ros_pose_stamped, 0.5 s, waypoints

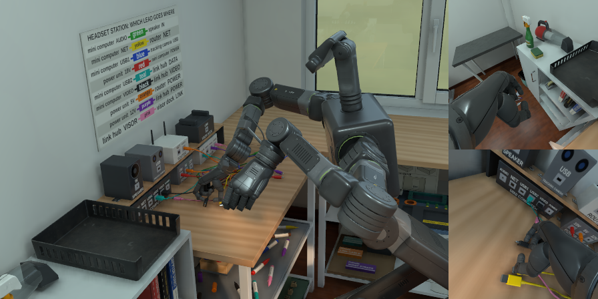R 515 -160 14, 4 16 -99, 97 -24 0, 17, tips 17 24 106, 17 69 108, 6 43 74, -10 40 66, -22 39 60. L 401 335 268, 35 -22 -91, -53 -85 0, 7, tips 17 -31 107, 18 -62 108, 6 -43 74, -10 -40 66, -22 -39 60. Base. Camera 331 1512 907, 6 -92 -38, -100 -5 -6
right_pose: {position: {x: 0.5148, y: -0.1597, z: 0.0138}, orientation: {x: -0.784, y: -0.615, z: -0.067, w: 0.050}}
right_gripper: {position: 0.0171}
right_thumb: {thumb_x: 0.0169, thumb_y: 0.0242, thumb_z: 0.1062}
right_index: {index_x: 0.0170, index_y: 0.0692, index_z: 0.1080}
right_middle: {middle_x: 0.0065, middle_y: 0.0434, middle_z: 0.0743}
right_ring: {ring_x: -0.0098, ring_y: 0.0401, ring_z: 0.0660}
right_little: {little_x: -0.0216, little_y: 0.0391, little_z: 0.0600}
left_pose: {position: {x: 0.4006, y: 0.3353, z: 0.2678}, orientation: {x: 0.941, y: -0.267, z: 0.202, w: 0.059}}
left_gripper: {position: 0.0065}
left_thumb: {thumb_x: 0.0173, thumb_y: -0.0314, thumb_z: 0.1067}
left_index: {index_x: 0.0178, index_y: -0.0625, index_z: 0.1076}
left_middle: {middle_x: 0.0060, middle_y: -0.0434, middle_z: 0.0737}
left_ring: {ring_x: -0.0098, ring_y: -0.0402, ring_z: 0.0661}
left_little: {little_x: -0.0217, little_y: -0.0387, little_z: 0.0596}
base: {forward: 0.0000, left: 0.0000, turn_left: 0.000}

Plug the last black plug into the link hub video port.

right_pose: {position: {x: 0.5081, y: -0.1630, z: 0.0191}, orientation: {x: -0.785, y: -0.614, z: -0.067, w: 0.050}}
right_gripper: {position: 0.0145}
right_thumb: {thumb_x: 0.0174, thumb_y: 0.0272, thumb_z: 0.1062}
right_index: {index_x: 0.0175, index_y: 0.0657, index_z: 0.1080}
right_middle: {middle_x: 0.0065, middle_y: 0.0435, middle_z: 0.0746}
right_ring: {ring_x: -0.0097, ring_y: 0.0399, ring_z: 0.0664}
right_little: {little_x: -0.0208, little_y: 0.0395, little_z: 0.0599}
left_pose: {position: {x: 0.4004, y: 0.3349, z: 0.2680}, orientation: {x: 0.942, y: -0.261, z: 0.204, w: 0.059}}
left_thumb: {thumb_x: 0.0171, thumb_y: -0.0315, thumb_z: 0.1066}
left_index: {index_x: 0.0183, index_y: -0.0630, index_z: 0.1077}
left_middle: {middle_x: 0.0057, middle_y: -0.0438, middle_z: 0.0732}
left_ring: {ring_x: -0.0100, ring_y: -0.0402, ring_z: 0.0665}
left_little: {little_x: -0.0215, little_y: -0.0386, little_z: 0.0596}
